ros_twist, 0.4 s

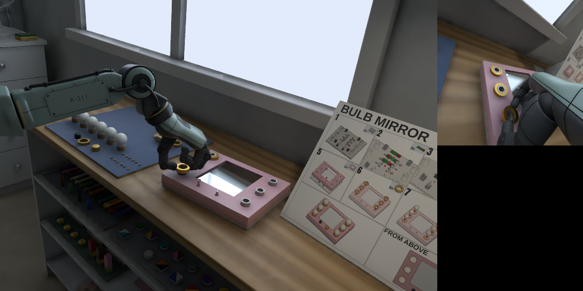R 531 -146 46, -3 3 -100, 82 -57 -4, 16, tips 23 31 129, 23 79 130, 8 54 76, -14 52 67. Base. Camera -21 -716 498, 69 58 -43, 67 -74 9

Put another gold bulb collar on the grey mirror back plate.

twist: {linear: {x: 0.004, y: 0.009, z: 0.000}, angular: {x: 0.00, y: 0.00, z: 0.00}}
gripper: {position: 0.001}
thumb: {thumb_x: -0.002, thumb_y: 0.003, thumb_z: -0.001}
index: {index_x: 0.000, index_y: 0.000, index_z: 0.000}
middle: {middle_x: 0.000, middle_y: 0.000, middle_z: 0.000}
ring: {ring_x: 0.000, ring_y: 0.000, ring_z: 0.000}
cmd_vel: {linear: {x: 0.000, y: 0.000}, angular: {z: 0.000}}
